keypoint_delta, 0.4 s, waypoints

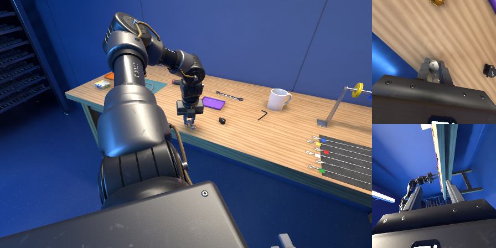R 221 492 175, -9 1 100, 2 100 -1, 60. L 14 513 699, -3 96 27, 99 -1 12, 23. Camera 542, 0 60 80, 100 0 0

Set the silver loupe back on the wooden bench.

R500500500500500499500500499 L498514504477499500522499505
